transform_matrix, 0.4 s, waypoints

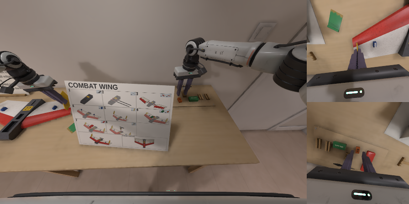R 595 -170 81, 0 0 -100, -20 98 0, 34. L 535 513 69, 12 -10 -99, -3 99 -11, 3. Base. Head 0 49. Camera 148 1 505, 66 0 -75, 0 -100 0
right matrix: -0.981 -0.196 -0.002 0.595 -0.196 0.981 0.001 -0.170 0.001 0.001 -1.000 0.081; gripper: 0.034
left matrix: -0.993 -0.031 0.116 0.535 -0.043 0.994 -0.105 0.513 -0.112 -0.109 -0.988 0.069; gripper: 0.003
base: 0.000 0.000 0.000
head: 0.001 0.849

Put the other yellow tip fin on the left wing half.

right matrix: -0.981 -0.196 -0.001 0.594 -0.196 0.981 0.001 -0.171 0.001 0.002 -1.000 0.081
left matrix: -0.999 -0.035 0.021 0.537 -0.036 0.999 -0.012 0.508 -0.021 -0.012 -1.000 0.064; gripper: 0.000
base: -0.001 0.000 0.000
head: -0.001 0.848
